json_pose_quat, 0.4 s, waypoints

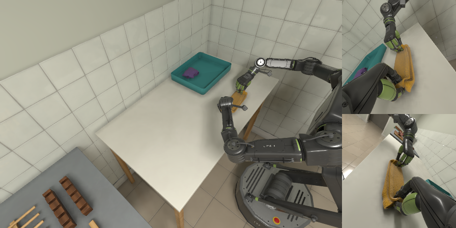R 521 -212 822, 5 16 -99, 25 95 16, 4, tips 14 35 125, 22 52 126, 4 54 125, -13 48 122, -27 49 110. L 514 -8 820, 5 -16 -99, -34 93 -17, 8, tips 15 -35 125, 21 -58 126, 4 -58 125, -12 -52 122, -27 -53 110. Base. Camera 212 820 1722, 47 -47 -75, -75 -66 -6
{"right": {"position": [0.521, -0.212, 0.822], "rotation": [0.012, 0.129, 0.988, 0.081], "gripper": 0.004, "thumb": [0.014, 0.035, 0.125], "index": [0.022, 0.052, 0.126], "middle": [0.004, 0.054, 0.125], "ring": [-0.013, 0.048, 0.122], "little": [-0.027, 0.049, 0.110]}, "left": {"position": [0.514, -0.008, 0.820], "rotation": [0.013, -0.172, 0.982, -0.082], "gripper": 0.008, "thumb": [0.015, -0.035, 0.125], "index": [0.021, -0.058, 0.126], "middle": [0.004, -0.058, 0.125], "ring": [-0.012, -0.052, 0.122], "little": [-0.027, -0.053, 0.110]}, "base": [0.000, 0.000, 0.000]}

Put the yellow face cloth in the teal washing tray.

{"right": {"position": [0.522, -0.215, 0.863], "rotation": [0.010, 0.129, 0.988, 0.078], "gripper": 0.000, "thumb": [0.017, 0.059, 0.115], "index": [0.020, 0.039, 0.120], "middle": [0.004, 0.047, 0.122], "ring": [-0.012, 0.048, 0.121]}, "left": {"position": [0.514, -0.006, 0.862], "rotation": [0.010, -0.172, 0.982, -0.078], "gripper": 0.000, "thumb": [0.018, -0.058, 0.116], "index": [0.020, -0.045, 0.121], "middle": [0.005, -0.052, 0.123], "ring": [-0.012, -0.051, 0.121]}}
